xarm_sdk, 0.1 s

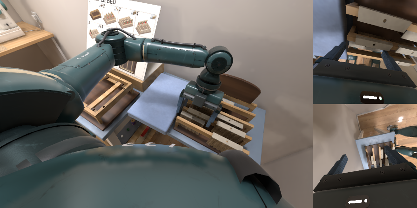R 548 -257 350, 0 -1 -100, -100 0 0, 110. L 378 53 85, -25 0 -97, -2 -100 1, 106. Base. Head 31 52. Camera 94 39 470, 53 32 -78, 52 -85 0
right.set_servo_cartesian([548.4, -257.5, 349.9, -179.9, -0.3, -89.8])
right.set_gripper_position(850)
left.set_servo_cartesian([377.5, 52.5, 85.1, 179.4, 14.2, -1.4])
left.set_gripper_position(821)
base.move(0.0, 0.0, 0.0)
head.move(31.4, 51.6)

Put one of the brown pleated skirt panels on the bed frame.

right.set_servo_cartesian([548.2, -257.8, 350.1, -179.9, -0.3, -89.8])
left.set_servo_cartesian([375.7, 52.6, 78.3, 179.4, 14.2, -1.4])
base.move(-0.1, 0.2, 0.0)
